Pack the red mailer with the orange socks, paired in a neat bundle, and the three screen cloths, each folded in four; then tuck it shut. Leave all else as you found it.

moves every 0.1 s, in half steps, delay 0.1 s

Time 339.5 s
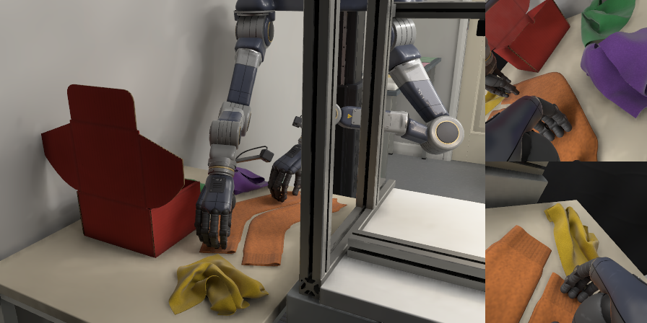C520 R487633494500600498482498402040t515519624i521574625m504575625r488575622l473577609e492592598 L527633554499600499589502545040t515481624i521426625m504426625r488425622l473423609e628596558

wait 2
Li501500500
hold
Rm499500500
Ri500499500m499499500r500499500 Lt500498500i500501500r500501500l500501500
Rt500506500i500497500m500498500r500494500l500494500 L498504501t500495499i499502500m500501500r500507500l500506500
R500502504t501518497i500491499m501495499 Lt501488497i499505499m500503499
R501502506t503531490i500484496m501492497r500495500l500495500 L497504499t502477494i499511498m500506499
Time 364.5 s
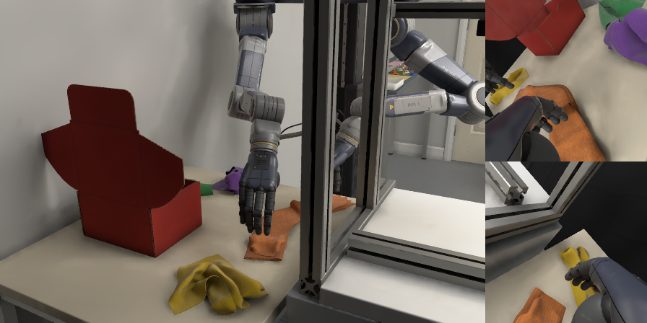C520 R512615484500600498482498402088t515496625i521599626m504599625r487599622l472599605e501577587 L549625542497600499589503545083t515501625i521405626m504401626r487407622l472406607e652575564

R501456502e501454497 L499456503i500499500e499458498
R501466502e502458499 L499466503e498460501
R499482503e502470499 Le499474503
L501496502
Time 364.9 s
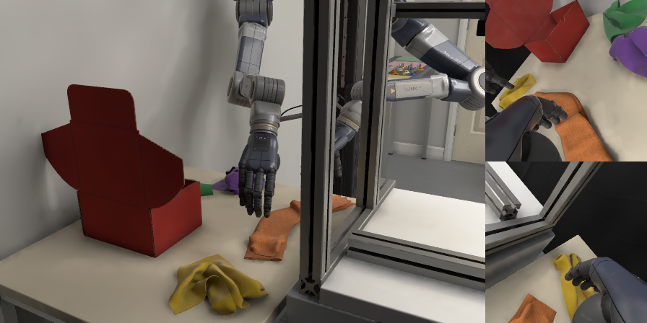C520 R512606484500600498483498402088t515496625i521599626m504599625r487599622l472599605e501568587 L549616542497600499589503545089t515505625i521402625m504401626r487401622l472402605e652566564

hold
hold
hold
R482490526500496500500 L496498500500498500500i500501500m500501500r500501500
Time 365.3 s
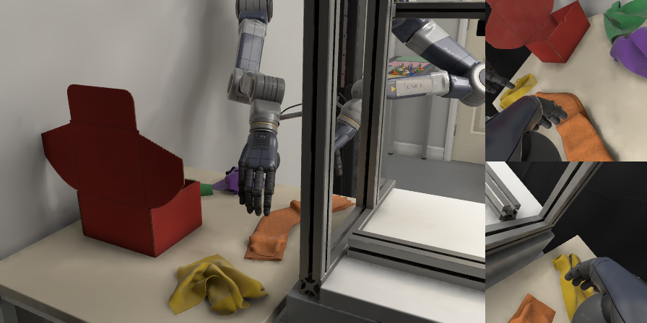C520 R511606484500600498482498402088t515496625i521599626m504599625r487599622l472599605e501567587 L549616542497600499589503545089t515505625i521402625m504401626r487401622l472402605e652565565

R466486549500492500500 L493496499500496500500t500499500m500500499r500502500l500501500
R458486560502490499500 L490496499499496498500t500494501i500504501m500501500
R457486559502490499500 L490494499499496498500t499500500i501500500m500499500r500502500l500501501
R459488558502492499500 L491496496500496500500t500498500i500502500m500502500
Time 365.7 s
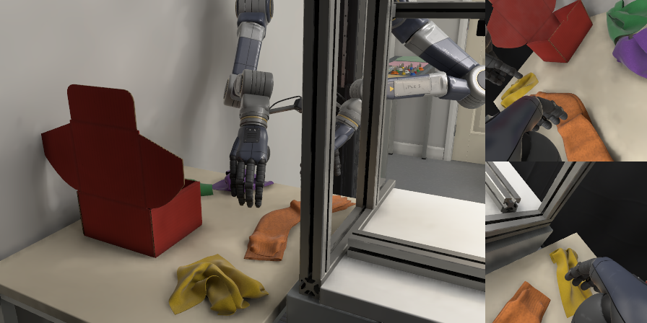C520 R506604492500600499487499401088t515496625i521599626m504598625r487599622l472599605e497572594 L548615542498600499588502547086t515503625i521403626m504402625r487403622l472403606e650566564

R461488557503492501500 L492496498500496500500t500501499m500503500
R461486557503490501500 L492496498500494500500t500499499r500501500
R461486557502490499500 L491496496498494501500t500501500m500501500r500502500l500501501
R462488558502490499500 L488498495t500495501i500503500m500502500
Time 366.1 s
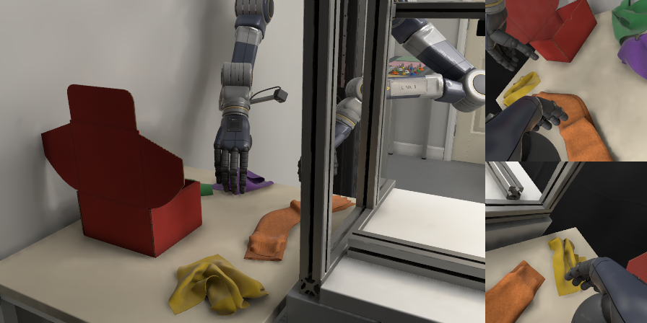C520 R497601504500600499494499400088t515496625i521599626m504598625r487599622l472599605e493578603 L546614540498600499586502550082t515502625i521405626m504404625r488404622l472403606e648569565

R463488560500490500500 L485498494500496500500t500499500i500499500m500501500l500502501
R466488563500488500500 L481500487500490500500t500495500i500501500m500501500r500501500
R473490566503484501500 L477502483500486500500t500502499m500502500r500501500
R477492568503480501500 L472502479500486500500t500501500i500501500m500501500r500501500
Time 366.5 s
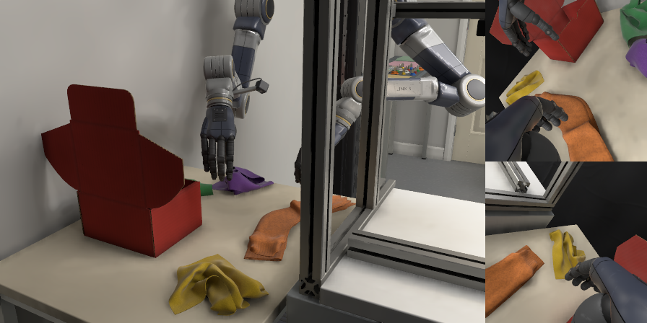C520 R489598516500600499502499400088t515496625i521599626m504598625r487599622l472599605e491583612 L543614538498600499584502554079t515500625i521406626m504405625r488406622l472405607e644572565

R478492572500480500500 L471504477499486498500t500496500i500503500m500503500r500502500l500501500
R478492572500480500500 L470504476497484499500t500501500i500499500m500501500
R478490572502482499500 L468504476498484501500t500496500i500501500m500501500r500502500l500501501
R478490572502482499500 L468506476500484500500t500500499i500501500m500501500
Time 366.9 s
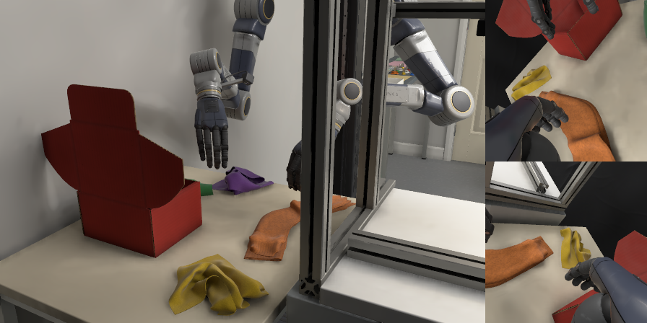C520 R484597531500600499517499401088t515496625i521599626m504598625r487599622l472599605e492586621 L537615533499600498577502564075t515498625i521408626m504408625r488407622l472407607e634579566

R480492571502480499500 L471506477500484500500t500499500i500501500r500502500l500502501
R480494571502480499500 L471504477498484501500t500495500i500503500m500503500r500501500
R480492571500480500500 L470504476498486501500t500499500i500499500m500501500r500501500
R480492571500480500500 L470506476500486500500t500495500i500501500m500501500r500501500
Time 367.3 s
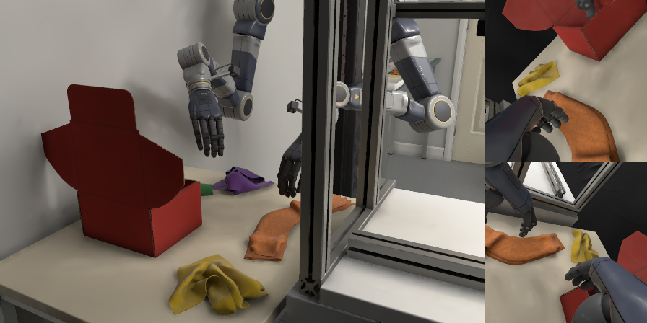C520 R479595547500600499531499405088t515496625i521599626m504598625r487599622l472599605e493589628 L530617527499600498569502573072t515496625i521409626m504409625r488409622l472408608e623585568

R480492566502482499500 L474504478498486501500t500501500i500501500m500501500
R489494541 L484502488498490501500t500498500i500501500
R496498514 L495500496t500502500i500501500
hold
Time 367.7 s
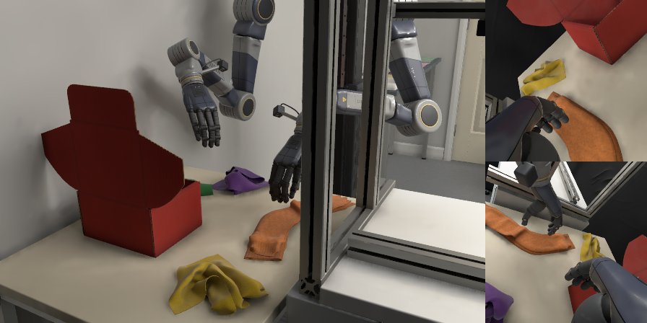C520 R475594559500600499542499409088t515496625i521599626m504598625r487599622l472599605e494590632 L524618523499600498562502579069t515494625i521410626m504410625r488410622l472408608e615586566

R503500501501500502500
hold
R501498502
hold
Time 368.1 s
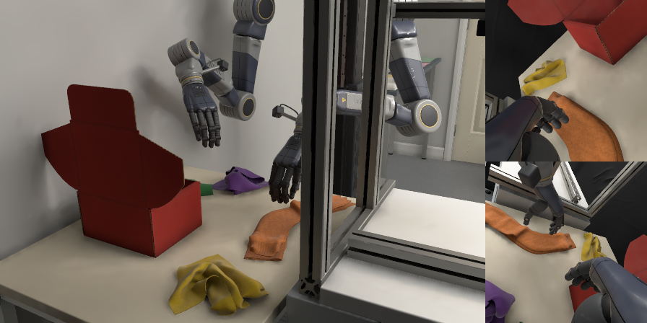C520 R475594559500600500542500409088t515496625i521599626m504598625r487599622l472599605e494590632 L524618522499600498561502579070t515495625i521410626m504411625r488410622l472408608e615586566

hold
hold
L504498503
hold
hold
